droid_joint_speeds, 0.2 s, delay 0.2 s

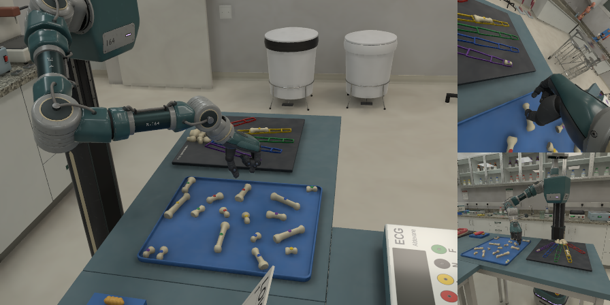R joints 51 43 -74 99 61 -46 0, 517 -43 61, -1 1 -100, 59 81 0, 17, tips 15 24 124, 15 70 126, 6 43 71, -10 40 66, -21 38 59. Torso joints 824. Base. Camera 1037 -984 687, -45 76 -47, 87 48 -6

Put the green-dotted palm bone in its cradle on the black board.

[-0.19, 0.39, 0.24, -0.10, -0.15, 0.13, 0.48, 0.82, 0.000, 0.000, 0.000, 0.000, 0.000, 0.000, 0.001, -0.001, 0.005, 0.000, 0.000, 0.000, 0.000, 0.000, 0.000, 0.000, 0.000, 0.000, 0.00]
